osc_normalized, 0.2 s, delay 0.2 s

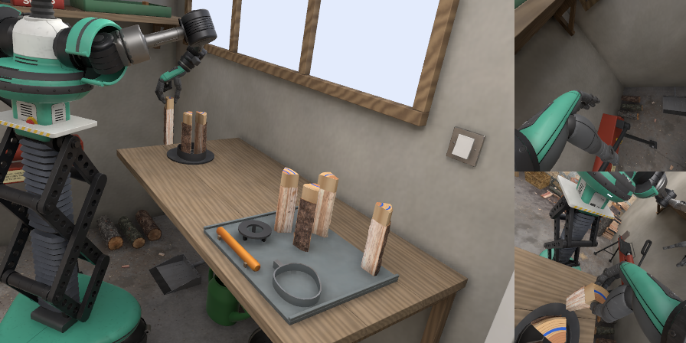R 403 -198 239, 0 -1 -100, -63 78 -1, 26, tips 14 26 125, 24 66 126, 6 67 125, -10 43 56, -22 42 51. L 412 325 294, 0 0 -100, -99 -11 0, 96, tips 15 12 123, 21 -106 124, 4 -106 125, -13 -107 122, -28 -104 102. Base. Camera -1001 -1087 643, 87 30 -38, 37 -92 11

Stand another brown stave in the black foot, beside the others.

[0.068, -0.077, -0.010, 0.000, 0.000, 0.000, 0.76, 0.000, 0.000, 0.000, 0.000, 0.000, 0.000, 0.000, 0.000, 0.000, 0.000, 0.000, 0.000, 0.000, 0.000, 0.000, 0.000, 0.000, 0.000, 0.000, 0.000, 0.000, -1.00, 0.000, 0.000, 0.000, 0.000, 0.000, 0.000, 0.000, 0.000, 0.000, 0.000, 0.000, 0.000, 0.000, 0.000, 0.000, 0.000, 0.000, 0.000]
